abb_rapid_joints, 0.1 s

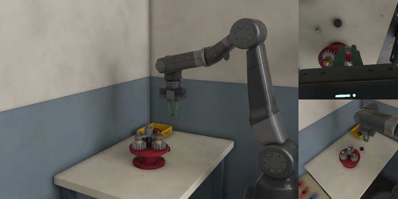R joints 15 24 78 0 78 -105, 500 -186 992, 0 -1 -100, -100 -1 0, 16. Torso joints 349. Base. Camera 103 1085 1347, 36 -91 -21, -93 -37 -1
MoveAbsJ [14.9,24.3,78.0,-0.4,77.8,-105.2], vmax, fine, tool0;
g_MoveTo 16.0;
Set_torso [348.6];
Set_base [0.0,0.0,0.0];

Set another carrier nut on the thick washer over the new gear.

MoveAbsJ [8.9,23.2,79.1,0.1,77.8,-122.3], vmax, fine, tool0;
g_MoveTo 0.0;
